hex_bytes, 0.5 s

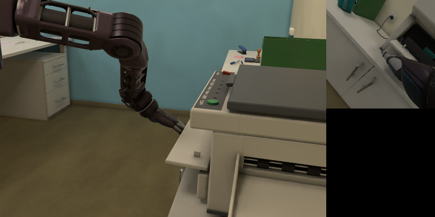R 30 451 1021, 10 99 4, 99 -10 -3, 22, tips 47 87 63, 22 118 84, 4 126 89, -15 121 82, -33 102 74. Camera 483, 1 32 95, 100 -2 0

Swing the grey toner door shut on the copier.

80182E76C7D67EC7FBB97800800800800800800800800800800800800800800800
